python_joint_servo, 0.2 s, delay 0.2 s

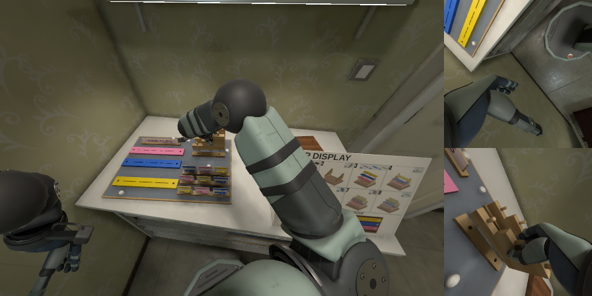R joints 129 -9 15 85 42 -16 16, 597 -204 109, -12 -22 -97, 88 -47 0, 9, tips 14 31 105, 18 53 103, 4 52 101, -10 64 102. L joints 162 23 41 133 70 -51 -31, 266 249 226, -70 44 -55, -62 0 79, 81, tips 13 10 103, 18 -89 104, 3 -90 105, -11 -90 102. Torso joints 714. Base. Head -26 47. Camera 127 -34 607, 61 -30 -73, -43 -90 0
right.servo_j([2.255, -0.157, 0.254, 1.486, 0.730, -0.288, 0.283])
right.gripper.move(0.009)
right.move_thumb(0.014, 0.031, 0.105)
right.move_index(0.018, 0.053, 0.103)
right.move_middle(0.004, 0.052, 0.101)
right.move_ring(-0.010, 0.064, 0.102)
left.servo_j([2.829, 0.406, 0.712, 2.329, 1.223, -0.886, -0.547])
left.gripper.move(0.081)
left.move_thumb(0.013, 0.010, 0.103)
left.move_index(0.018, -0.089, 0.104)
left.move_middle(0.003, -0.090, 0.105)
left.move_ring(-0.011, -0.090, 0.102)
torso.move(0.714)
base.move(0.000, 0.000, 0.000)
head.move(-0.449, 0.821)

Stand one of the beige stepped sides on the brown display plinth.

right.servo_j([2.295, -0.155, 0.256, 1.489, 0.733, -0.320, 0.263])
right.gripper.move(0.000)
right.move_thumb(0.014, 0.049, 0.098)
right.move_index(0.018, 0.046, 0.101)
right.move_middle(0.004, 0.045, 0.098)
